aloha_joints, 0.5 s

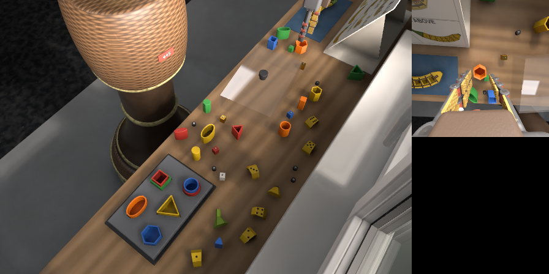R joints -53 41 37 75 0 28 37, 394 482 850, -1 -1 -100, 28 -96 1, 46. Torso joints 372. Base. Camera 859 -408 1684, -39 34 -85, 68 74 -2
[-0.925, 0.714, 0.639, 1.313, -0.008, 0.483, 0.649, 0.35, 0.372, 0.000, 0.000, 0.000]

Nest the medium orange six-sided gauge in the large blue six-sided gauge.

[-0.926, 0.754, 0.644, 1.286, 0.002, 0.456, 0.641, 0.35, 0.372, 0.000, 0.000, 0.000]
